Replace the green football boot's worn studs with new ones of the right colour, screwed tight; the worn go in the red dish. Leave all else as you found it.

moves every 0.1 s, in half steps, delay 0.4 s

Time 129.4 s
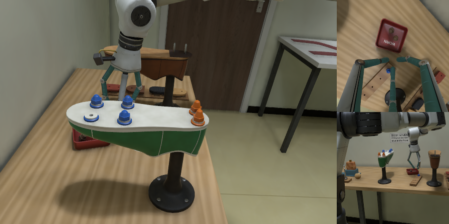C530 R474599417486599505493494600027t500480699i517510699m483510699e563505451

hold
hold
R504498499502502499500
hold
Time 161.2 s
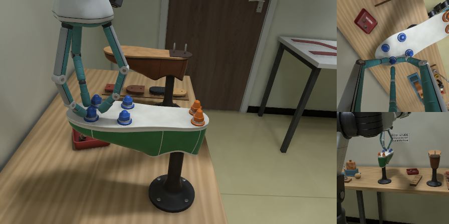C530 R471558350500600500571500430025t500481700i516510699m484509699e544486404

R504496499501364502500
R502496499500364500500
R503496498500362500500
R503498498500362500500
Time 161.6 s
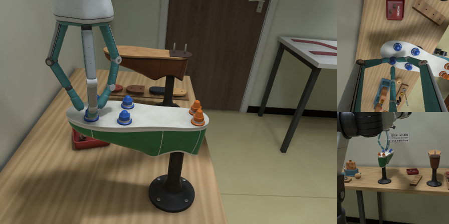C530 R471558350500600500600500504025t500481700i516510699m484509699e544488404

R504498499501362502500
R503498500500362500500e498500494
R503498498500362500500
R503498498500362500500
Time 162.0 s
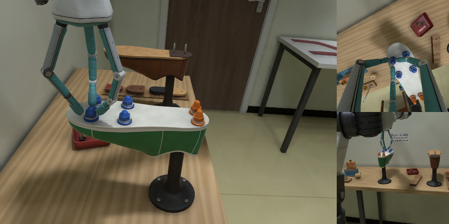C530 R471558350500600500573500568025t500481700i516510699m484509699e543488403

R503498498500362500500
R502498499500362500500
R502498499500364500500
R503496498500364500500
